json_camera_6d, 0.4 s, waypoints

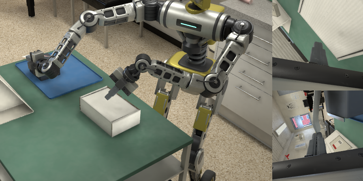R -504 -152 1904, -64 -31 71, 7 89 45, 0. L -113 24 1665, -67 63 38, 69 73 0, 0. Base. Camera 1093, 4 -83 -56
{"right": {"position": [-0.504, -0.152, 1.904], "rotation": [0.767, -0.332, 0.548, 0.068, 0.892, 0.446], "gripper": 0.000}, "left": {"position": [-0.113, 0.024, 1.665], "rotation": [0.280, -0.263, 0.923, 0.687, 0.727, -0.001], "gripper": 0.000}, "base": [0.000, 0.000, 0.000]}

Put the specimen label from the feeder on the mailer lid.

{"right": {"position": [-0.485, -0.146, 1.869], "rotation": [0.421, -0.432, 0.798, 0.193, 0.902, 0.387], "gripper": 0.000}, "left": {"position": [-0.113, 0.024, 1.665], "rotation": [0.280, -0.263, 0.923, 0.687, 0.727, -0.001], "gripper": 0.000}, "base": [0.000, 0.000, 0.000]}
